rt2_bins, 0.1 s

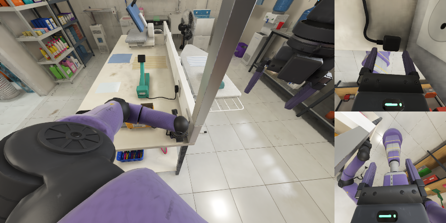R 367 2 1294, 0 0 -100, 0 -100 0, 68. L 334 188 935, 23 13 -96, 67 -74 6, 58. Camera 84 52 1453, 50 42 -76, 64 -77 0

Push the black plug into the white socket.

0 128 128 128 128 128 128 0 128 128 124 128 128 128 38
